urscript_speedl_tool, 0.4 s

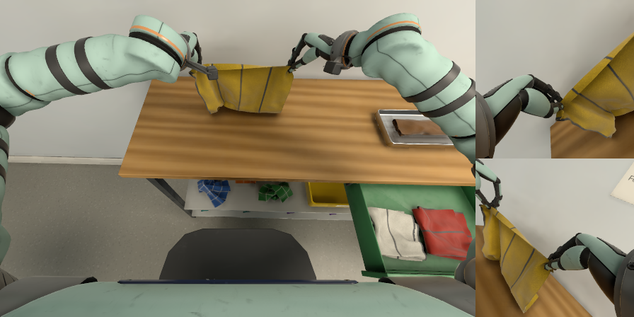R 134 300 420, -43 88 21, -29 -35 89, 0, tips 14 34 106, 18 41 105, 7 41 106. L -104 298 423, 2 93 36, -2 36 -93, 0, tips 14 -37 103, 19 -46 105, 3 -44 104. Base. Head 0 55. Camera 1355, 0 88 47, 100 0 0

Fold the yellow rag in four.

speedl(in_tool([0.015, -0.104, 0.049, -0.07, 0.00, -0.04]), a=5) # right
rq_move(255) # right
set_thumb([0.000, 0.000, 0.000]) # right
set_index([0.000, 0.000, 0.000]) # right
set_middle([0.000, 0.000, 0.000]) # right
speedl(in_tool([0.001, 0.109, 0.042, 0.08, 0.01, 0.00]), a=5) # left
rq_move(255) # left
set_thumb([0.000, 0.000, 0.000]) # left
set_index([0.000, 0.000, 0.000]) # left
set_middle([0.000, 0.000, 0.000]) # left
set_base([0.000, 0.000, 0.000])
set_head([0.00, 0.00])
